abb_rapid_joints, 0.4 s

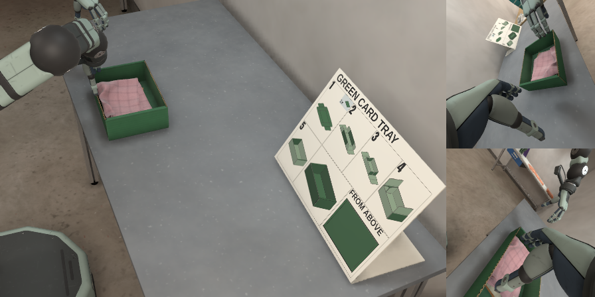R joints 126 16 60 112 21 -17 -71, 389 72 154, 0 1 -100, 1 100 1, 81, tips 13 -11 103, 18 89 104, 3 90 105, -11 90 102. L joints 168 31 -31 116 -21 -30 -73, 421 349 172, 1 1 -100, -70 71 0, 79, tips 13 6 104, 17 -85 105, 3 -85 105, -10 -86 102. Torso joints 679. Base. Camera 336 -1128 982, 25 69 -68, 95 -32 2
T_ROB_R: MoveAbsJ [125.7,16.0,60.1,111.8,20.6,-17.0,-71.2], vmax, fine, tool0;
T_ROB_R: g_MoveTo 80.6;
T_ROB_R: Set_thumb [12.9,-10.8,102.8];
T_ROB_R: Set_index [18.1,88.6,104.3];
T_ROB_R: Set_middle [3.1,89.5,105.1];
T_ROB_R: Set_ring [-10.6,90.3,102.1];
T_ROB_L: MoveAbsJ [167.6,30.9,-30.6,116.2,-21.2,-29.9,-73.5], vmax, fine, tool0;
T_ROB_L: g_MoveTo 79.3;
T_ROB_L: Set_thumb [12.5,6.5,104.4];
T_ROB_L: Set_index [17.2,-85.4,105.4];
T_ROB_L: Set_middle [3.4,-85.4,105.2];
T_ROB_L: Set_ring [-10.5,-85.9,102.0];
Set_torso [679.1];
Set_base [0.0,0.0,0.0];

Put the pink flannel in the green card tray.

T_ROB_R: MoveAbsJ [124.9,15.7,59.6,110.2,20.3,-18.0,-72.0], vmax, fine, tool0;
T_ROB_R: Set_thumb [13.0,-10.7,102.7];
T_ROB_R: Set_index [18.1,88.8,104.3];
T_ROB_R: Set_middle [3.2,89.2,105.1];
T_ROB_R: Set_ring [-10.6,90.0,102.0];
T_ROB_L: MoveAbsJ [165.9,31.2,-29.3,114.7,-21.0,-30.0,-72.8], vmax, fine, tool0;
T_ROB_L: g_MoveTo 79.0;
T_ROB_L: Set_thumb [12.6,6.6,104.9];
T_ROB_L: Set_index [17.2,-86.0,105.3];
T_ROB_L: Set_middle [3.4,-85.2,105.2];
T_ROB_L: Set_ring [-10.6,-85.6,102.0];
Set_base [-70.6,0.0,-0.1];
